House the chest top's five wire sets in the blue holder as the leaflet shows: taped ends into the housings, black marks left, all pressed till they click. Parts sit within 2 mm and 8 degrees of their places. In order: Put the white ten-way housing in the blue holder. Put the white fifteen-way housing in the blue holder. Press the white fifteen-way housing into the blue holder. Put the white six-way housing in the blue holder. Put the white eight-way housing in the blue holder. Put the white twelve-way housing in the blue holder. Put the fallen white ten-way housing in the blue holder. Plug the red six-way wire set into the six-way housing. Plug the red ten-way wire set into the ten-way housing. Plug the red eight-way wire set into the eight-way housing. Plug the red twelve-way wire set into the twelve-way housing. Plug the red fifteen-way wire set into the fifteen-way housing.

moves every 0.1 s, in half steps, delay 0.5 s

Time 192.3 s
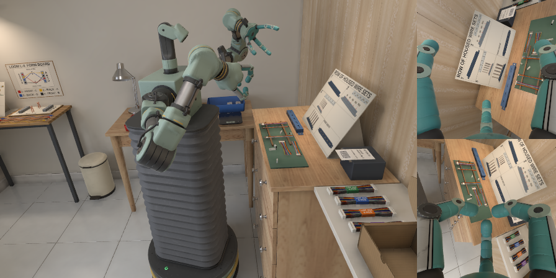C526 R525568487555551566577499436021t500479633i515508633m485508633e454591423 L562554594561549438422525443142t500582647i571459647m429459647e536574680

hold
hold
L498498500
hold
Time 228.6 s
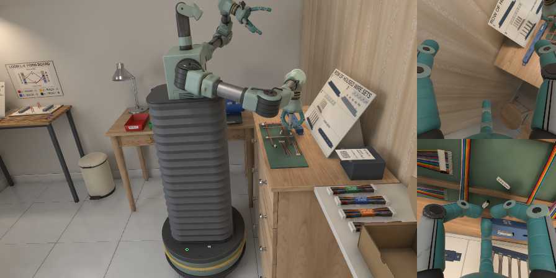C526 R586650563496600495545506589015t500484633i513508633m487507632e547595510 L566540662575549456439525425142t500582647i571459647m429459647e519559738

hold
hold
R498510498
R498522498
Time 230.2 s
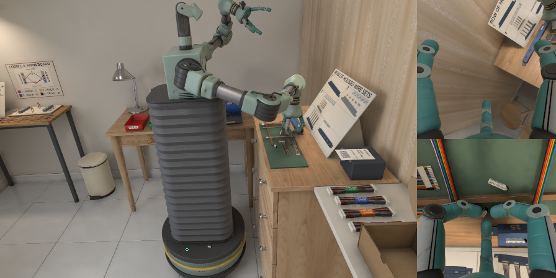C526 R586657564496600495560507579015t500484633i513508633m487507632e546600511 L566540662575549456439525425142t500582647i571459647m429459647e518559738

Rt500505500i495497500m505497500
Rt500500499i499500499m501499499
Rt500502498i497498497m504498497
Rt500503496i495497495m505497495
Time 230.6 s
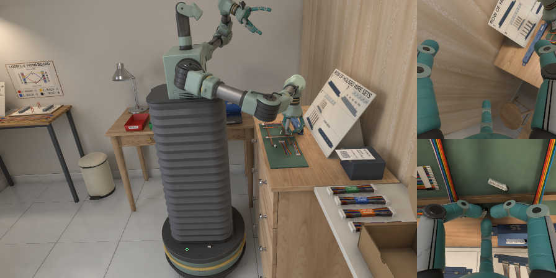C526 R586657564496600495560507579014t500485633i513507633m487507632e546600511 L566540662575549456439525425142t500582647i571459647m429459647e518559738

Ri496497496
R498494498t500504498
R498484498
R498470498
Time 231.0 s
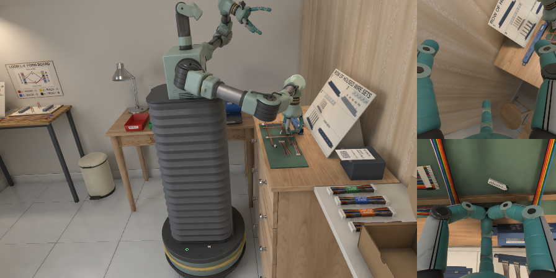C526 R586657564496600495560507579006t500490634i509506634m491506634e546600511 L566540662575549456439525425142t500582647i571459647m429459647e518559738

R498456500t500502499i497498498m503498498
R499454508500484500500
R500462518502454502500
R503476528504424503500m503497497
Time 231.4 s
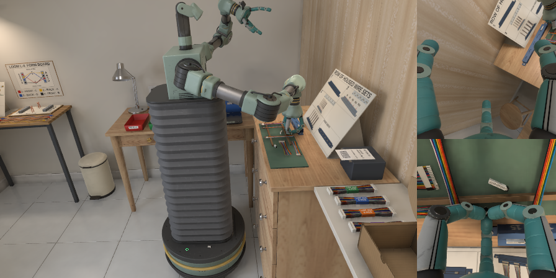C526 R586657564496600495560507579006t500490632i510505632m491506633e546600511 L566540662575549456439525425142t500582647i571459647m429459647e518559738

R506486533505404505500
R509492537505396505500
R507496541504394503500t500503498
R507496541506394503500i496497497m504497497
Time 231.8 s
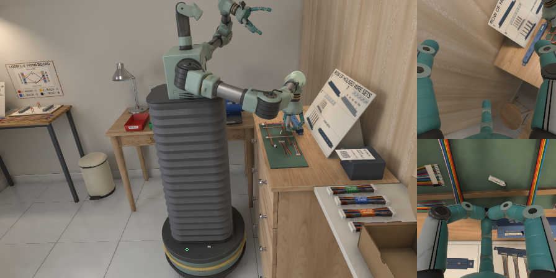C526 R586652564496600495560507580006t500490633i510506633m491506633e547597510 L566540662575549456439525425142t500582647i571459647m429459647e518559738

R507496541506394503500
R507496539506394503500
R507496539504394503500
R507496539504394501500
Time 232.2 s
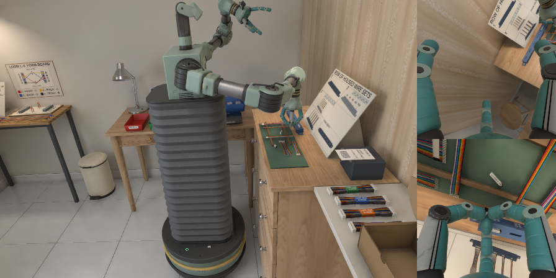C526 R587649569496600495519506598006t500490633i510506633m491506633e550592514 L566540662575549456439525425142t500582647i571459647m429459647e518559738

R509496541504394501500
R509496541504392501500
R507496541504392501500
R507496539504392501500
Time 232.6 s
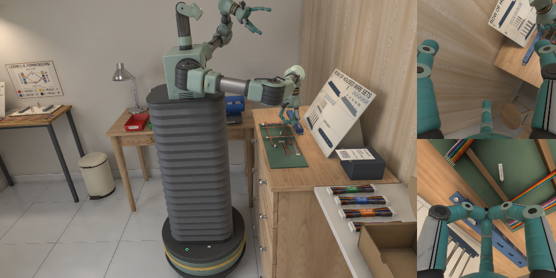C526 R589649576496600496462503592006t500490633i510506633m491506633e553587519 L566540662575549456439525425142t500582647i571459647m429459647e518559738

R507496539504394501500
R507496539504394501500
R507494541502394502500
R507496539502392502500
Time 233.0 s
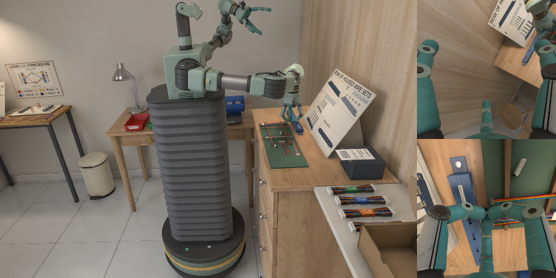C526 R591649582498600496417500556006t500490633i510506633m491506633e555583525 L566540662575549456439525425142t500582647i571459647m429459647e519558738

R507496541502392502500
R507496539502392502500
R507496539502394502500
R507496539504394501500
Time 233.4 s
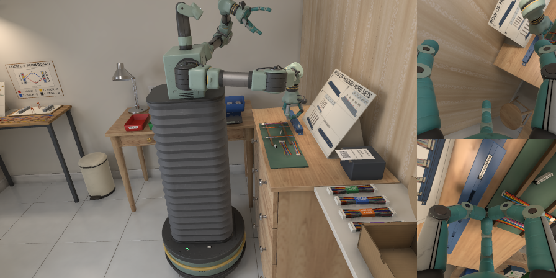C526 R592648589498600497400498502006t500490633i510506633m491506633e557580531 L566540662575549456439525425142t500582647i571459647m429459647e519558738

R509496539502394500500
R507496539502392500500e504498548
R507496541502392500500
R507496539502392500500
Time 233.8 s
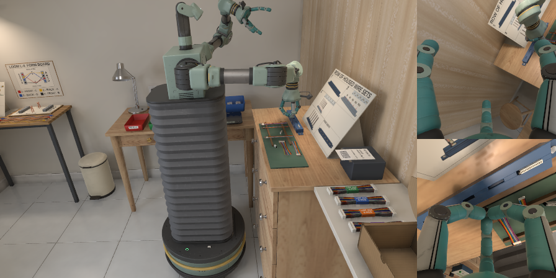C526 R594648596499600497416497446006t500490633i510506633m491506633e559576538 L566540662575549456439525425142t500582647i571459647m429459647e519558738

R507496541502392500500
R507494539502392500500
R507496539502392500500
R507496539502392500500m504496496
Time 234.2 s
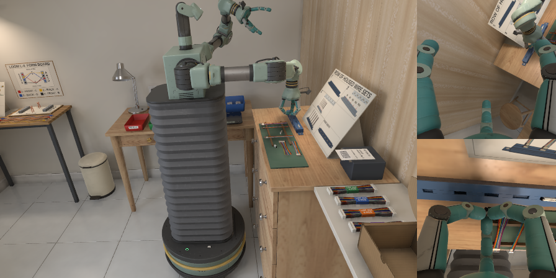C526 R595648602499600498459498409006t500490633i510506633m491506633e560574544 L566540662575549456439525425142t500582647i571459647m429459647e519558738

R507496539500394500500
R507496541500394500500
R507496541500394500500
R507496539500392498500
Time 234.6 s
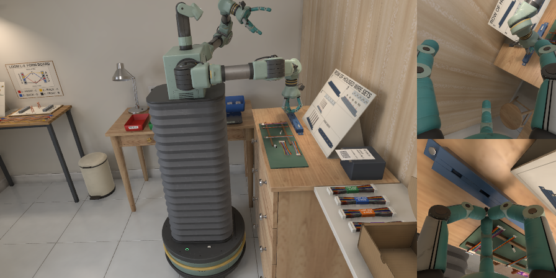C526 R597648609500600498517498401006t500490633i510506633m491506633e560573551 L566540662575549456439525425142t500582647i571459647m429459647e519558738

R507496539500392498500
R508504533500404498500
R513518525500430500500
R512524515500456500500
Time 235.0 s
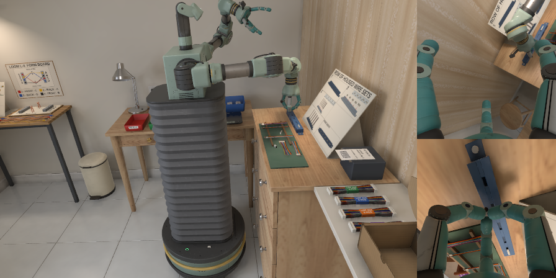C526 R598648616501600499568499427006t500490633i510505633m491505633e560572559 L566540662575549456439525425142t500582647i571459647m429459647e519558738

Ri497497497m503496497
Ri497498498m503497498
Rt500502498
Rt500503498
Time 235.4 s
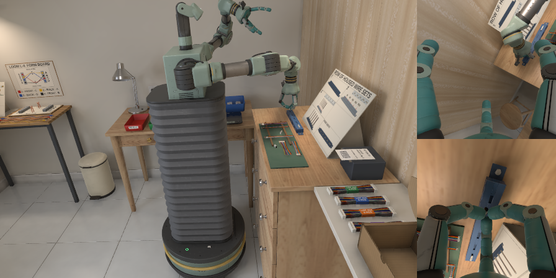C526 R600648622502600499597498476006t500490633i510505633m491505633e559572567 L566540662575549456439525425142t500582647i571459647m429459647e519558738

hold
hold
hold
hold
